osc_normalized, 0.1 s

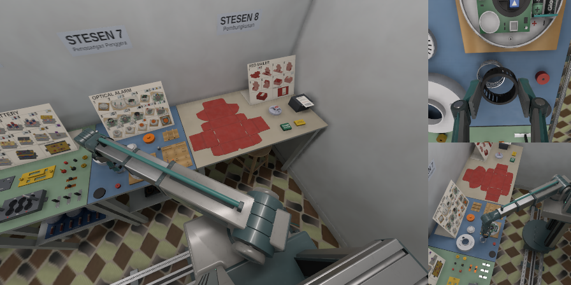R 579 504 88, 0 0 -100, -100 0 0, 49. Base. Camera 24 144 830, 55 -21 -81, -35 -94 0

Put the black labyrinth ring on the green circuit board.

[-0.026, -0.138, 0.005, 0.000, 0.000, 0.000, 0.20, 0.000, 0.000, 0.000]
